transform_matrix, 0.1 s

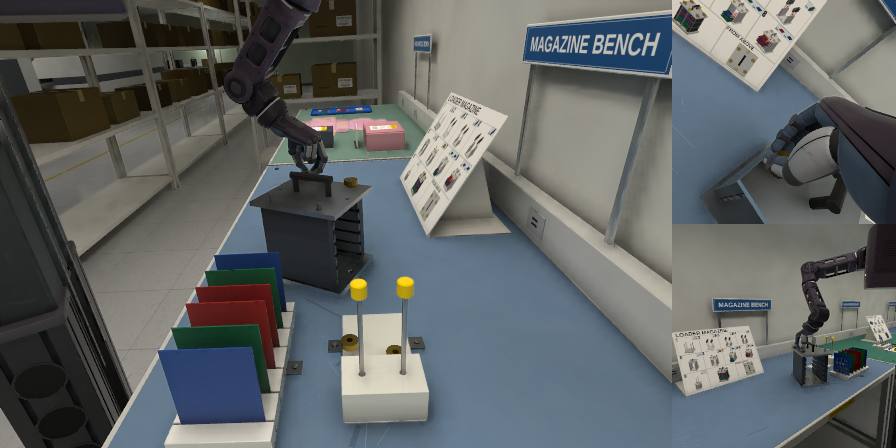R 386 7 185, 2 0 -100, 80 -60 2, 6, tips 20 32 103, 19 48 103, 6 54 105, -9 36 47, -18 35 42. Base. Camera 78 -677 415, 43 80 -43, 87 -49 -6
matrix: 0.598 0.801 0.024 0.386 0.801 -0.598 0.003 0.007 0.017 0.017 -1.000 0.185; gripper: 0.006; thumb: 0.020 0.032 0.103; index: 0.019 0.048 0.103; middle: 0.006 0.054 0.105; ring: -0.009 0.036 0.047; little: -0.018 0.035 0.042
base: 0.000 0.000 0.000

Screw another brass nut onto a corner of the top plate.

matrix: 0.598 0.801 0.005 0.380 0.802 -0.598 0.000 0.004 0.003 0.005 -1.000 0.183; gripper: 0.008; thumb: 0.013 0.029 0.104; index: 0.020 0.054 0.105; middle: 0.005 0.053 0.104; ring: -0.009 0.034 0.049; little: -0.017 0.034 0.045
